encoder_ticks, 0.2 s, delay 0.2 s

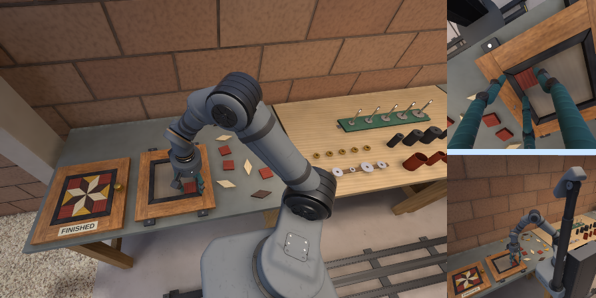R joints 34 -87 40 106 -9 40 26, 409 213 49, -1 0 -100, -27 96 1, 73. Torso joints 781. Base. Head -10 52. Camera 14 157 767, 61 -11 -79, -17 -99 0
2432,1055,2499,3253,1941,2504,2349,73,781,0,0,2048,1935,2640

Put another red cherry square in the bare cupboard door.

2561,1033,2441,3344,1951,2464,2236,73,778,0,0,2048,1934,2639
